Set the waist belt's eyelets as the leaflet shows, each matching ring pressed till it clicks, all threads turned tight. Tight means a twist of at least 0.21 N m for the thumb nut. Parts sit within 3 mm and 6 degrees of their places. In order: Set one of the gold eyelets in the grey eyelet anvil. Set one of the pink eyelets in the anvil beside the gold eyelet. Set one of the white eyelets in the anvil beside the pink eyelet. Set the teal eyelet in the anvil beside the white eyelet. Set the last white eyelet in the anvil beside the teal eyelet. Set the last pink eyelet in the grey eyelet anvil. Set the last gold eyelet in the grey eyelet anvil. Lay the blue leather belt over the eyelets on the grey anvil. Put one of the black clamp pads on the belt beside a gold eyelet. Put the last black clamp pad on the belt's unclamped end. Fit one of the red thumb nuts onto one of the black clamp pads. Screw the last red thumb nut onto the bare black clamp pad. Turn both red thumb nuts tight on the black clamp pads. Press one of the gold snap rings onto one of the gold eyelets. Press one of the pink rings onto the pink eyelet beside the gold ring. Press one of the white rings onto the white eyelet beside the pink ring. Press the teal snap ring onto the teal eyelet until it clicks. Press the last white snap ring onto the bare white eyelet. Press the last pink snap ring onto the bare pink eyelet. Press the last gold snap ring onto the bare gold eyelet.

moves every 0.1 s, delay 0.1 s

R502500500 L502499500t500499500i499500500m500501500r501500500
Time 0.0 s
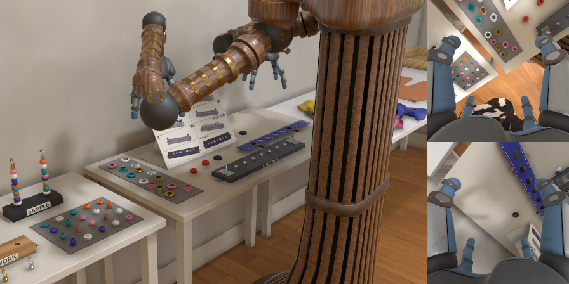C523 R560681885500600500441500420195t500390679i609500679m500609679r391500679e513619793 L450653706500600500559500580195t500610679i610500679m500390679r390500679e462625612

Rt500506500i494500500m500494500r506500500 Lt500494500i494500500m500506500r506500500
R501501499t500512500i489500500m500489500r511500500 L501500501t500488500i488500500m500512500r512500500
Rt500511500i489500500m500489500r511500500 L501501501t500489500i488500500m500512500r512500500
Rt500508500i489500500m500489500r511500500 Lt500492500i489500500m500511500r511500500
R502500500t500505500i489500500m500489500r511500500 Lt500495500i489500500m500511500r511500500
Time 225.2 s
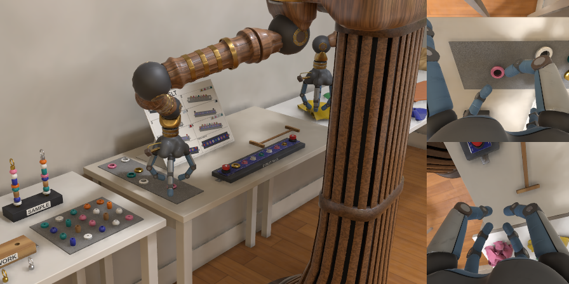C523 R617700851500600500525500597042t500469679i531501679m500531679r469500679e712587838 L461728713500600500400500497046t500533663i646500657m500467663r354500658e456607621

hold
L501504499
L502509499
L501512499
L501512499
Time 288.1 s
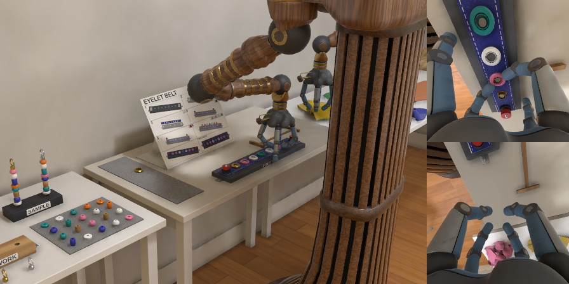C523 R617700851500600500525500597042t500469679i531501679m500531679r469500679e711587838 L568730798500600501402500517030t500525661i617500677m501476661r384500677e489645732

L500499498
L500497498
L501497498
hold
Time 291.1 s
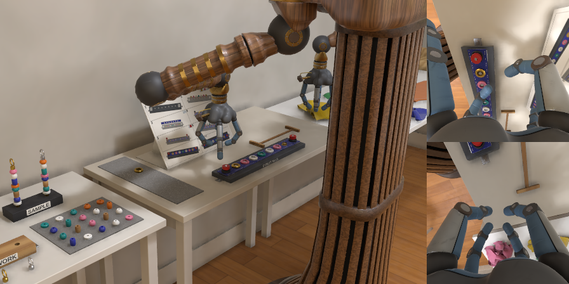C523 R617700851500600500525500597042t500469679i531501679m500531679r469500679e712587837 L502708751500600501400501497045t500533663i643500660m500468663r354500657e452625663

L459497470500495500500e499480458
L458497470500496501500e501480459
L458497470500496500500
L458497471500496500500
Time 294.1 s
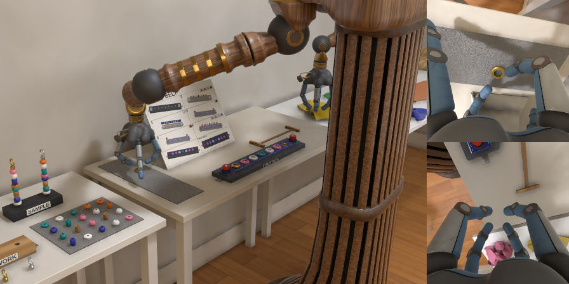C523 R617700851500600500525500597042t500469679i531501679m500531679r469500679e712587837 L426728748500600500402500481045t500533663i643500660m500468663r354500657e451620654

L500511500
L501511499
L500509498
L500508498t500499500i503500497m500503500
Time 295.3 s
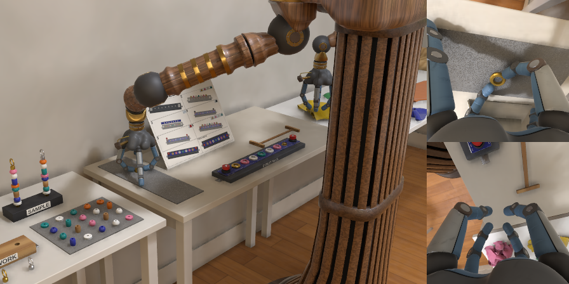C523 R617700851500600500525500597042t500469679i531501679m500531679r469500679e712587837 L426735748500600500402500481030t500525664i642500661m500475664r354500657e452624656

L500499499i499500501r507500506
L500492499t500496498i498500502m500506497r508500506
L501483499i498500502r506500505
L502476496t500495498i497500502m500506497r507500505
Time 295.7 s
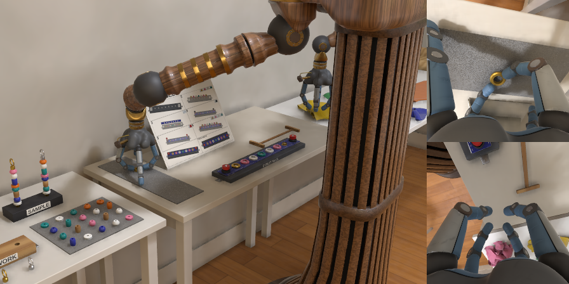C523 R617700851500600500525500597042t500469679i531501679m500531679r469500679e712587837 L426733748500600500402500481029t500526663i640500663m500477663r361500663e451623655

L503471490t500495497i496500503r507500505
L508470480t500494497i497500502m501507496r508500505e498482476
L514474468t500494496i499500501m501508495r508500505e501482466
L519479459t500493496i499500501m501509495r508500505e505485459
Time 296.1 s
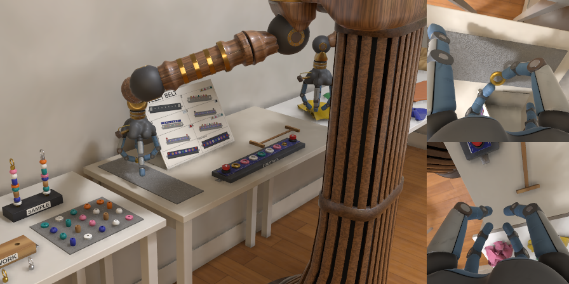C523 R617700851500600500525500597042t500469679i531501679m500531679r469500679e712587837 L429721742500600500402500481029t500525663i632500669m500477663r370500669e450617648

L522483456500501499500t500493495i499500500r508500504e509487455
L525482458500503499500i498500501r508500504e510486458
L528479464500505499500i498500501r508500504e510485464
L535478482499505499500i494500503e505487480
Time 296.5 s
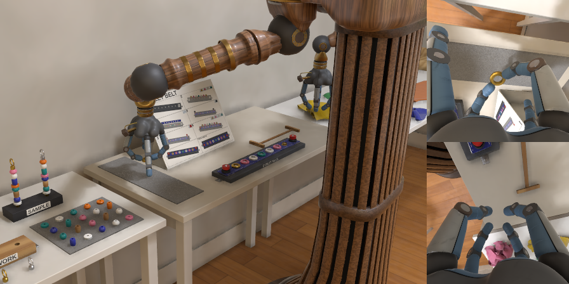C523 R617700850500600500526500597042t500469679i531501679m500531679r469500679e712587837 L439712724499600501401499484029t500525663i630500670m500477663r379500674e454610628

L541479500499505499500e499491498
L544486515499506499500i494500504r502500501e494498513
L544495524499506499500i493500503e491506524
L545501528500506499500e490509531
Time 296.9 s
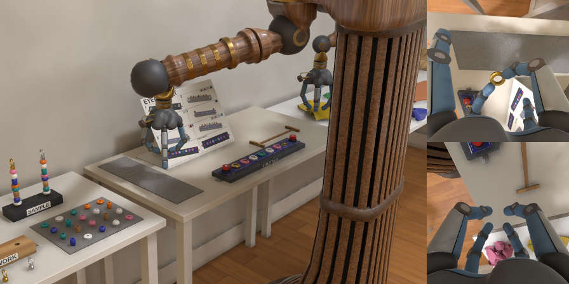C523 R617700851500600500526500597042t500469679i531501679m500531679r469500679e712587838 L457705726499600500400499493029t500525663i624500674m500477663r384500676e455606624

L545503527500505499500i498500501
L543504527500505500500i497500501m500509495
L543505528500506500500
L543505528500506499500
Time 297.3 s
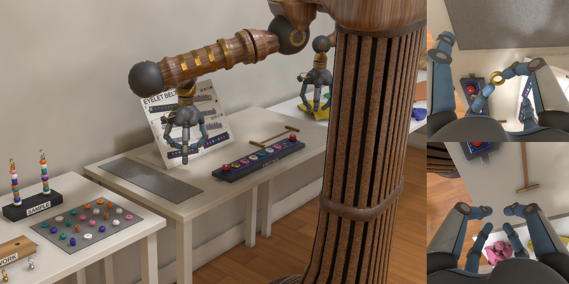C523 R617700851500600500525500597042t500469679i531501679m500531679r469500679e712587838 L476706738499600500400499501029t500525663i618500676m500477663r384500677e451611638

L543505528501505499500
L542506528501505500500
L542506528500506500500
L543505528500506500500
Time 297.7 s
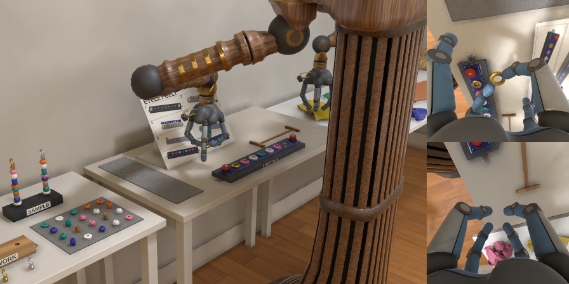C523 R617700851500600500525500597042t500469679i531501679m500531679r469500679e712587838 L495709752500600500400500509029t500525663i616500677m499477663r384500677e450618657

L543505528501505499500
L542505527501504499500
L542505527501503500500
L542505528e514513550
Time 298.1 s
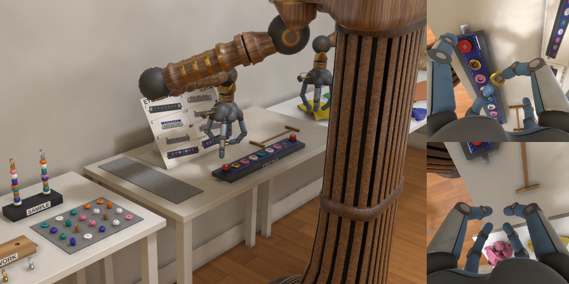C523 R617700851500600500525500597042t500469679i531501679m500531679r469500679e712587838 L514712765500600500401500516029t500525663i616500677m499477663r384500677e453626679

L543506528
L542505528
L542505527
L542505527
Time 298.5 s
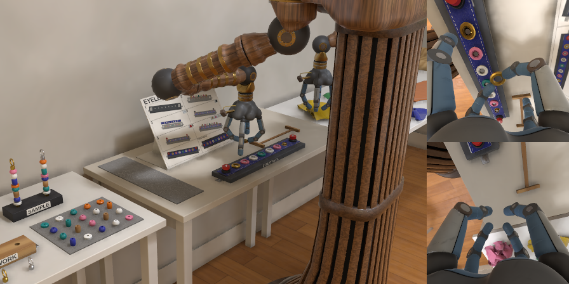C523 R617700851500600500525500597042t500469679i531501679m500531679r469500679e712587838 L533714778500600500401500517029t500525663i616500677m499477663r384500677e460632700

L542505527
L542505528
L542506528
L542506528e532504540
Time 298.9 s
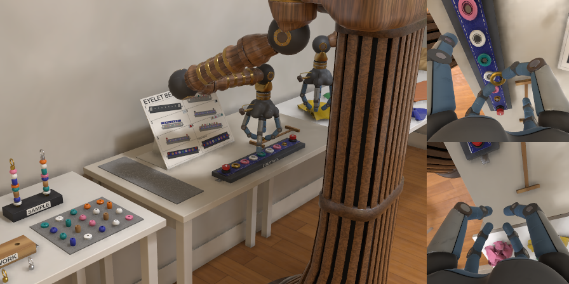C523 R617700851500600500525500597042t500469679i531501679m500531679r469500679e712587838 L552717791500600500401500517029t500525663i616500677m499477663r384500677e473638719

L541506526
L537505524
L532505521
L526506517
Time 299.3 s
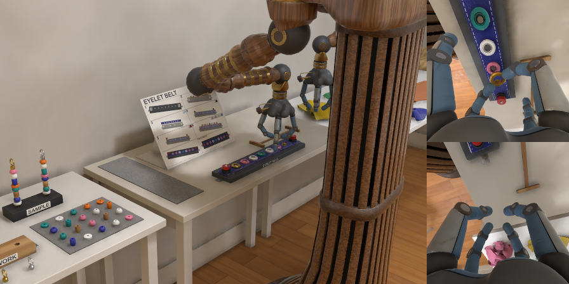C523 R617700851500600500525500597042t500469679i531501679m500531679r469500679e712587838 L570720803500600499401500517029t500525663i616500677m499477663r384500677e488640736

L520507513
L511508507
L503508502
L500504499
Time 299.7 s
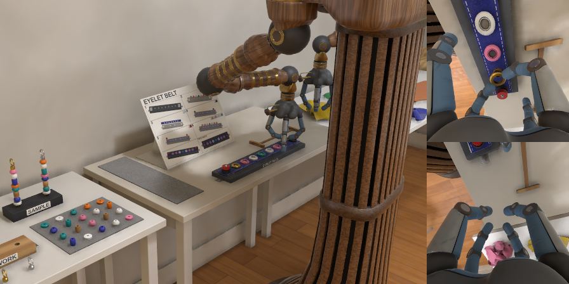C523 R617700851500600500525500597042t500469679i531501679m500531679r469500679e712587838 L577723808500600500401500517029t500525663i616500677m499477663r384500677e497642742

L500500499
hold
hold
hold
L500502499m502508496
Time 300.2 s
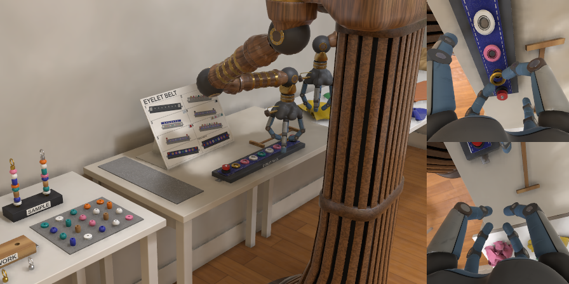C523 R617700851500600500525500597042t500469679i531501679m500531679r469500679e712587838 L577725808500600501401500517029t500525663i616500677m499477663r384500677e497642742

L500505499
L500506498499501500500
L500505498
L500504499t500493495m500509495
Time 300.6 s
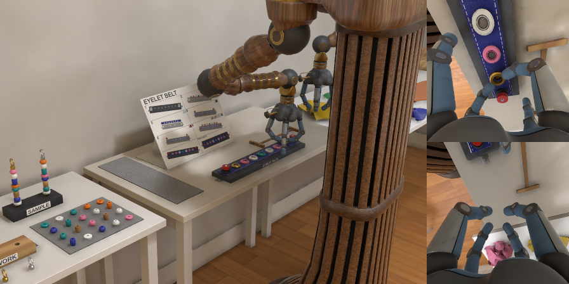C523 R617700851500600500525500597042t500469679i531501679m500531679r469500679e712587838 L577727808500600500402500518029t500525663i616500677m501476663r384500677e497643742

L500503499
L500502498
L500503498
L500503499e502498503
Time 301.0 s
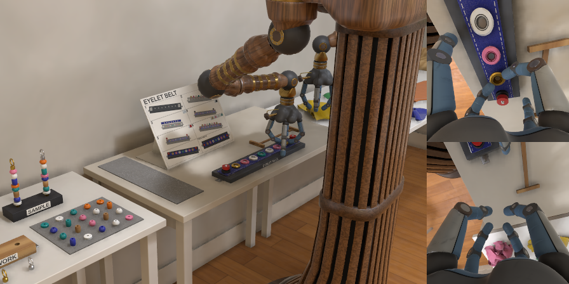C523 R617700851500600500525500597042t500469679i531501679m500531679r469500679e712587838 L577728808500600500402500518029t500525663i616500677m500476664r384500677e498644742

L500503499
hold
hold
L501503498t500492496i502500499m500514492r498500499
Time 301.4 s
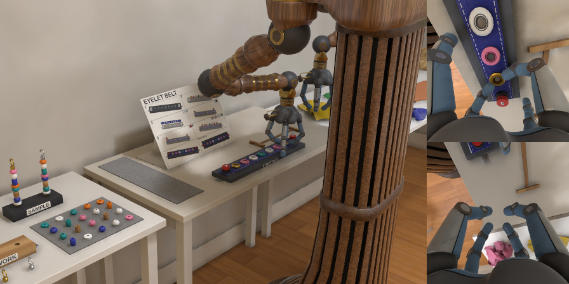C523 R617700851500600500525500597042t500469679i531501679m500531679r469500679e712587838 L577729808500600500402500518029t500524662i616500677m500475664r384500677e498643742

L501505498t500487491i505500498m500523484r495500498
L501507498t500481486i504500498m500531475r497500499
L500508498i501500500r500499500
L500509498i498500501r503500501
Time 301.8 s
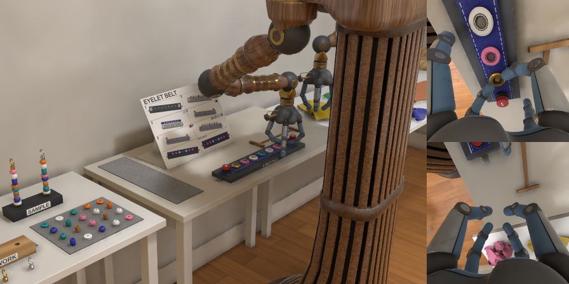C523 R617700851500600500525500597042t500469679i531501679m500531679r469500679e712587838 L577730808500600500402500518028t500524661i619500675m500476663r380500675e498643742

L501510498i497500501
L501510499500499500500t500482488i497500501r502500501
L501510499
hold
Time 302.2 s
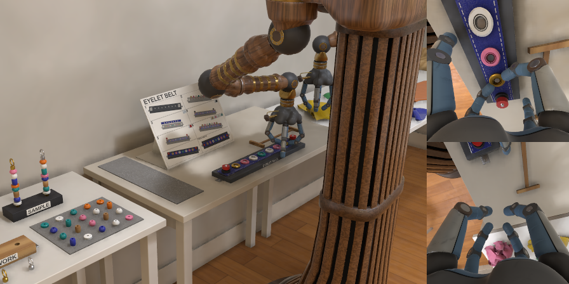C523 R617700850500600500525500597042t500469679i531501679m500531679r469500679e712587838 L577730808499600500401499517029t500524660i616500677m500475663r383500676e498643742

hold
L501506498
L501501498
L501498498
L501496498
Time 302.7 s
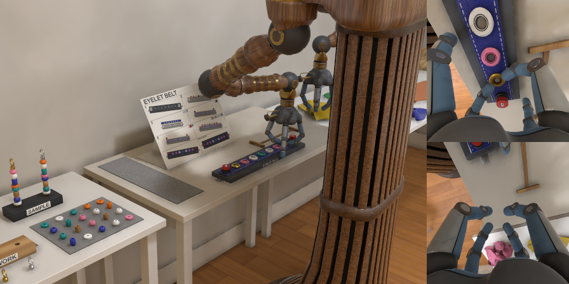C523 R617700851500600500525500597042t500469679i531501679m500531679r469500679e712587838 L577730808499600500402499517028t500524660i616500677m500475663r384500677e498644742

hold
Lm500531473r501500500
L501498499
Lt500480485m501530474
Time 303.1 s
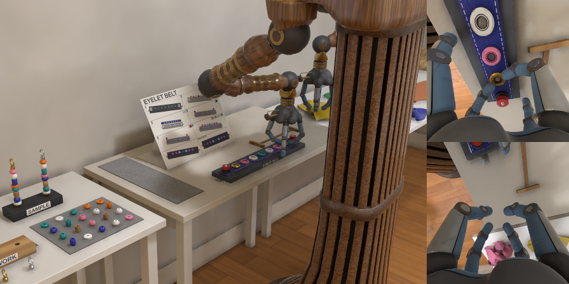C523 R617700851500600500525500597042t500469679i531501679m500531679r469500679e712587838 L577729808499600500402500517028t500524663i616500677m500476664r385500677e498643742

Lt500485488m500524481
L500498499t500495497m500509495
L500497499t500501500m500499500
Lt500502500
Lt500502500m500497500
Lt500504500i505500497m500495500r494500498
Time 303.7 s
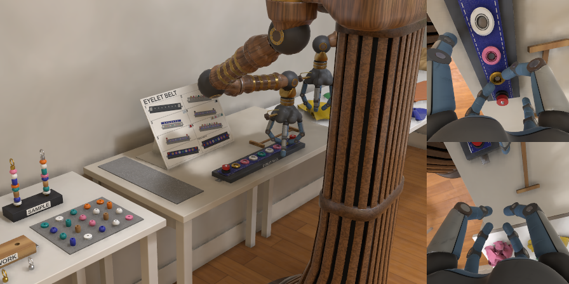C523 R617700851500600500525500597042t500469679i531501679m500531679r469500679e712587838 L577729808500600500401500517029t500525663i616500677m500476664r385500677e498643742

L500498498t500508500i517500491m500491499r482500491
L500486498t500506500i521500488m500493499r480500489
L500471498i516500490r484500489
L497461495i513500490r487500490e490483505
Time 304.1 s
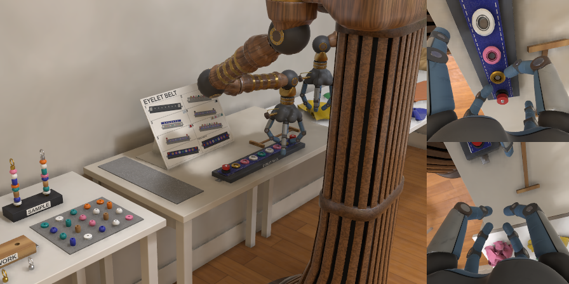C523 R617700851500600500525500597042t500469679i531501679m500531679r469500679e712587838 L577726808500600500401500517044t500532663i631500669m500468663r370500670e497643742

L492457490i510500493r490500492e484481501
L483463481r492500494e478486491
L475471472i504500497e473491482
L470479466e470494475
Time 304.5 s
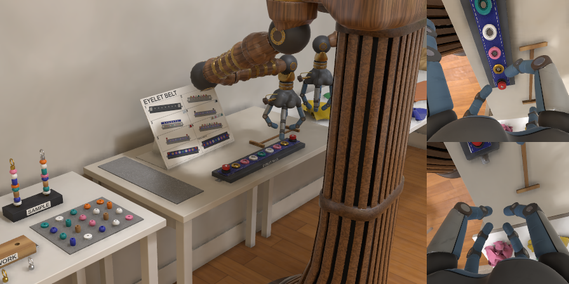C523 R618700851500600500525500597042t500469679i531501679m500531679r469500679e712587838 L573709804500600501401500517046t500533663i644500659m500467663r356500659e490636741

L468485464e470495470
L468488463
L468489463
L468490463
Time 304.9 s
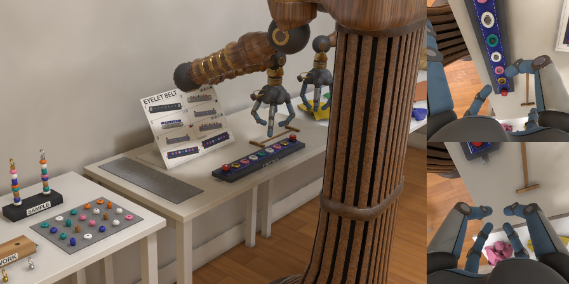C523 R617700851500600500525500597042t500469679i531501679m500531679r469500679e712587838 L559701789500600501401500517046t500533663i646500657m500467663r354500658e475634726

L468489464
L471491467
L476492471e481490471
L482494479
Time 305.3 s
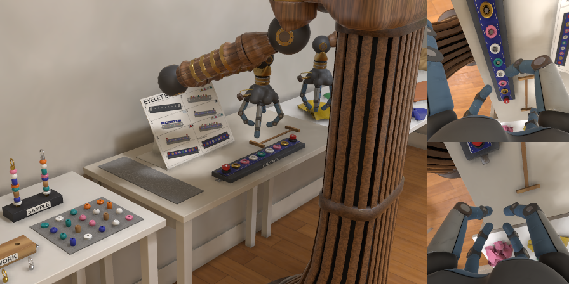C523 R617700851500600500525500597042t500469679i531501679m500531679r469500679e712587838 L545696774500600501401500517046t500533663i646500658m500467663r354500658e464632709

L488496486
L494498492
hold
hold
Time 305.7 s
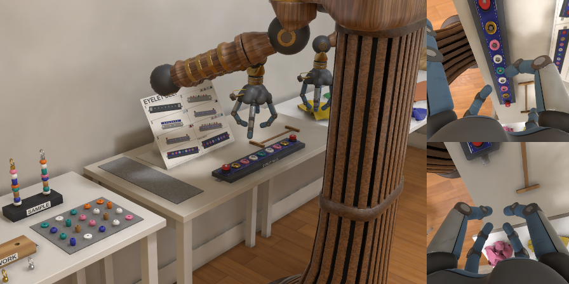C523 R617700851500600500525500597042t500469679i531501679m500531679r469500679e712587837 L540695767500600500401500517046t500533663i646500658m500467663r354500658e459629701

hold
hold
hold
hold
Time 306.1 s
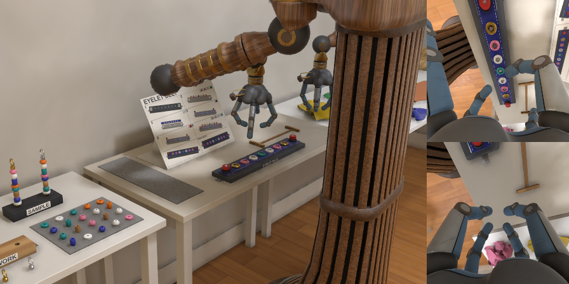C523 R617700851500600500525500597042t500469679i531501679m500531679r469500679e712587838 L539695767500600500401500517046t500533663i646500658m500467663r354500658e459629701

hold
hold
hold
hold
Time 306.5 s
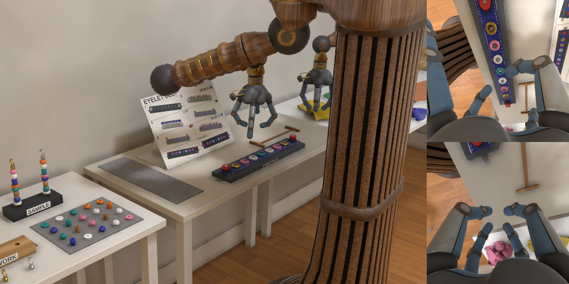C523 R617700851500600500525500597042t500469679i531501679m500531679r469500679e712587838 L539695767500600500401500517046t500533663i646500658m500467663r354500658e459629701

hold
hold
hold
hold
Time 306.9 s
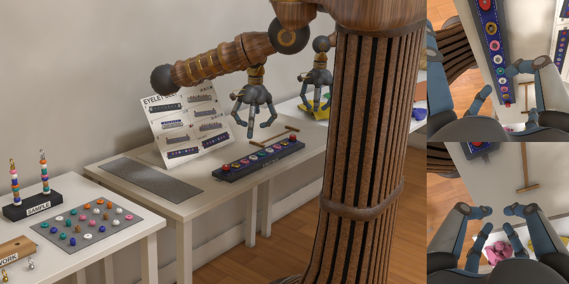C523 R617700851500600500525500597042t500469679i531501679m500531679r469500679e712587838 L539695767500600500401500517046t500533663i646500658m500467663r354500658e459629701

done
